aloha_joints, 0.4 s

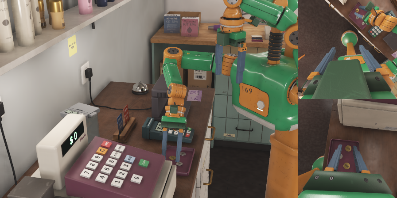R joints 99 46 -111 114 -107 42 30, 426 -62 41, 40 42 -82, 72 -70 -1, 35. L joints 162 -1 -125 57 -15 111 -132, 278 28 331, 0 0 -100, 0 -100 0, 80. Torso joints 767. Camera 1032 835 728, -47 -79 -40, -86 52 -2
[2.829, -0.018, -2.190, 0.998, -0.261, 1.932, -2.304, 1.00, 1.733, 0.806, -1.942, 1.987, -1.870, 0.732, 0.526, 0.44, 0.767]

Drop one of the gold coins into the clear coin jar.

[2.829, -0.018, -2.190, 0.999, -0.261, 1.932, -2.304, 1.00, 1.724, 0.796, -1.942, 1.965, -1.865, 0.723, 0.512, 0.44, 0.767]
